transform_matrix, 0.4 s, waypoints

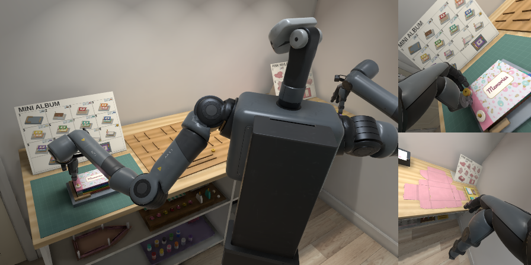R 538 -282 338, 0 0 -100, 100 0 0, 96, tips 17 -13 122, 29 106 123, 6 107 125, -18 107 121. L 49 738 86, -1 0 -100, -79 -61 1, 24, tips 17 -26 123, 25 -67 125, 6 -67 125, -13 -41 66. Base. Camera -700 115 847, 84 15 -52, 21 -97 7
right matrix: 0.000 1.000 -0.001 0.538 1.000 0.000 0.001 -0.282 0.001 -0.001 -1.000 0.338; gripper: 0.096; thumb: 0.017 -0.013 0.122; index: 0.029 0.106 0.123; middle: 0.006 0.107 0.125; ring: -0.018 0.107 0.121
left matrix: 0.608 -0.794 -0.011 0.049 -0.794 -0.608 -0.004 0.738 -0.003 0.011 -1.000 0.086; gripper: 0.024; thumb: 0.017 -0.026 0.123; index: 0.025 -0.067 0.125; middle: 0.006 -0.067 0.125; ring: -0.013 -0.041 0.066
base: 0.000 0.000 0.000

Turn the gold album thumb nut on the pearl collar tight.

right matrix: 0.000 1.000 -0.001 0.538 1.000 0.000 0.002 -0.282 0.002 -0.001 -1.000 0.338
left matrix: 1.000 -0.009 -0.003 0.051 -0.009 -1.000 0.003 0.739 -0.003 -0.002 -1.000 0.087; gripper: 0.025; thumb: 0.017 -0.027 0.123; middle: 0.006 -0.066 0.125
